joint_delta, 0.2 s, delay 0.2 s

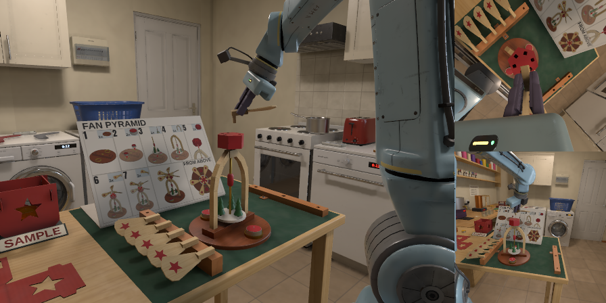R joints -29 3 -54 106 14 69 57, 487 -95 1174, 43 26 -86, 84 -46 28, 11. Torso joints 487. Camera -37 407 1208, 74 -65 -19, -66 -75 1

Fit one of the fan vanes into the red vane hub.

R530515473537566534651497
